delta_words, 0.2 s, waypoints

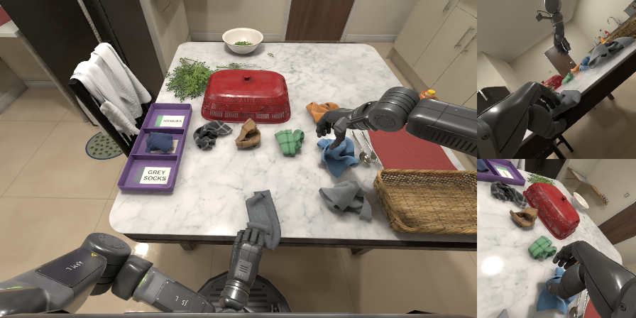R 271 483 436, 0 100 0, -34 0 94, 40, tips 15 20 124, 21 74 125, 4 74 125, -12 75 122, -28 77 109. L 52 640 172, 22 72 66, -23 69 -68, 30, tips 15 -26 124, 21 -71 126, 4 -71 125, -13 -67 122, -28 -69 109. Base. Head 0 52. Camera 644, 0 80 60, 100 0 0

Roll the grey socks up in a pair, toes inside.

R right 0 tipaway 0 open 1t500500500i500500500m500500500r500500500l500499500 L right 1 up 2 away 1 tipnear 4 tipleft 2 close 4t499499500i500504499m500503500r500502500l501502500 B500500500 E499499
